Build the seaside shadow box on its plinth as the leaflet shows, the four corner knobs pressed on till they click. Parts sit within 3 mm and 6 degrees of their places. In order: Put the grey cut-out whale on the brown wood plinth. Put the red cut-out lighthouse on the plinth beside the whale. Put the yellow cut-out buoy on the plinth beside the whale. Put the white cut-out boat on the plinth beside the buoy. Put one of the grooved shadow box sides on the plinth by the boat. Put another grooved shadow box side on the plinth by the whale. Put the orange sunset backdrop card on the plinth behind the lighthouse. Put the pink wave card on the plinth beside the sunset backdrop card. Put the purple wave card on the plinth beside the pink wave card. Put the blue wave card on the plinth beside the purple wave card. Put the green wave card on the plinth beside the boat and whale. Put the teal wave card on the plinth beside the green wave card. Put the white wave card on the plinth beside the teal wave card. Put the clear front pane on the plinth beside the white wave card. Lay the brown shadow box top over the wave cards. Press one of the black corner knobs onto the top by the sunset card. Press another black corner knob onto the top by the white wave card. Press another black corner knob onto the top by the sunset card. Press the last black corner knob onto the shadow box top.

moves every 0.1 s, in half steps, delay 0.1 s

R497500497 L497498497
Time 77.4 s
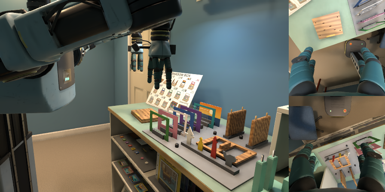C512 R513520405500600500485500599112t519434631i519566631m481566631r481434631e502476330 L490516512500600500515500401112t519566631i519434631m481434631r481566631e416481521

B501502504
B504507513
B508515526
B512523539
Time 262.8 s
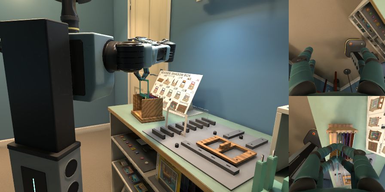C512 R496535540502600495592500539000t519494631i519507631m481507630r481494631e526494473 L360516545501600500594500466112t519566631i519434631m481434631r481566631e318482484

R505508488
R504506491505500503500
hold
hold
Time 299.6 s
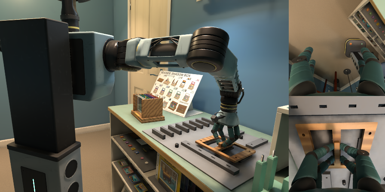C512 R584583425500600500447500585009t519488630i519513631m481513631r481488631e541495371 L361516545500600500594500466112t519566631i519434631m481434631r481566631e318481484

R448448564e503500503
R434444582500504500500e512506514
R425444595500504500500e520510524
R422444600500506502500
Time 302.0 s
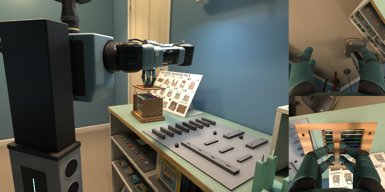C512 R506539526500600498462502593009t519488630i519513631m481513631r481488631e543497458 L360516545500600500594500466112t519566631i519434631m481434631r481566631e318482484

R486496518
hold
R500498500
hold
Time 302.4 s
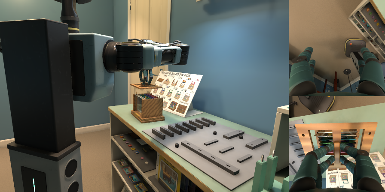C512 R503539530500600500463500593009t519488630i519513631m481513631r481488631e539496463 L360516545500600500594500466112t519566631i519434631m481434631r481566631e318482484

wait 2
Rt500508497m500484493
hold
R503498497
R505500495
hold
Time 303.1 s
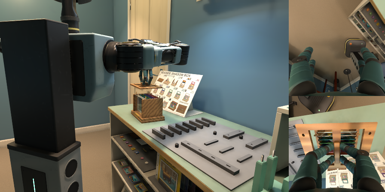C512 R503539530500600500463500593009t519488630i519513631m481513631r481488631e539496463 L360516545501600500594500466112t519566631i519434631m481434631r481566631e318482484

hold
hold
R501498498
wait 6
R501504498
R506514499
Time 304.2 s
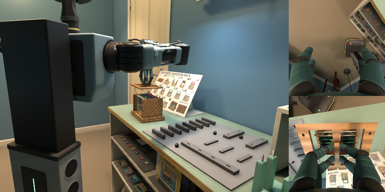C512 R503539530500600500463500593009t519488630i519513631m481513631r481488631e539496463 L360516545501600500594500466112t519566631i519434631m481434631r481566631e318482484

R511530501
R513542503
R515546502502500501500
R513542503
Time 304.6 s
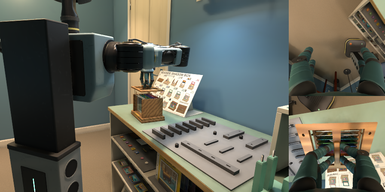C512 R505545530500600500463500593009t519488630i519513631m481513631r481488631e539499462 L360516545501600500594500466112t519566631i519434631m481434631r481566631e318482484

R508532500
R504522499
R501514498
R501512498
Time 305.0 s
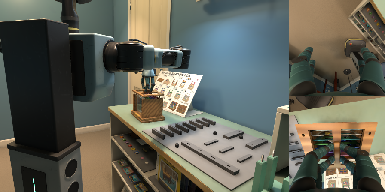C512 R506550531500600501463499593009t519488630i519513631m481513631r481488631e540501462 L360516545501600500594500466112t519566631i519434631m481434631r481566631e318482484

R501508498
R501506498
hold
hold
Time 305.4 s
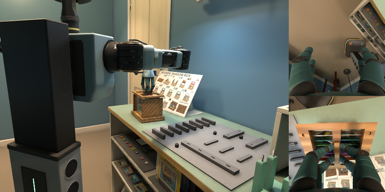C512 R506552531500600501463499593009t519488630i519513631m481513631r481488631e540502462 L360516545501600500594500466112t519566631i519434631m481434631r481566631e318482484

hold
R501500496
R501504496
R501508498
R501510498
R501508498
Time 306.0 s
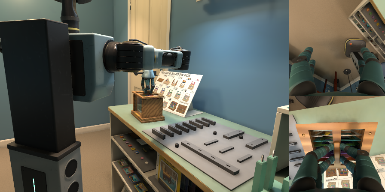C512 R506552531500600501463499593009t519488630i519513631m481513631r481488631e540502461 L360516545501600500594500466112t519566631i519434631m481434631r481566631e318482484

R499506496
R499504496
hold
R501500498
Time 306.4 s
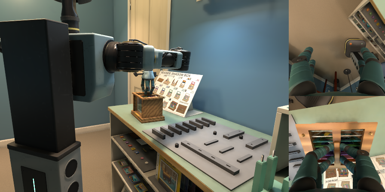C512 R506554531500600501463499593009t519488630i519513631m481513631r481488631e540503461 L360516545501600500594500466112t519566631i519434631m481434631r481566631e318482484

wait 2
Rt500506498i500488495m500487495r500512495
Rt500502499i500496498m500496498r500504498
Rt500499500i500501500m500501500r500499500
Rt500497500i500503500m500503500r500497500
Rt500496500i500504500m500504500r500496500
hold
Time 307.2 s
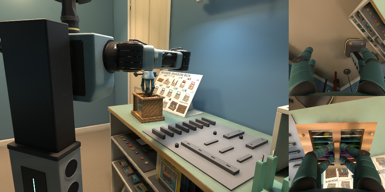C512 R506554531500600501463499593015t519485631i519516631m481516631r481485631e540503461 L360516545501600500594500466112t519566631i519434631m481434631r481566631e318482484

Rm500502500r500496500
Rt500499500
Rt500499500i500501500
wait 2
R501496496t500497500i500503500m500503500r500497500
R501490496
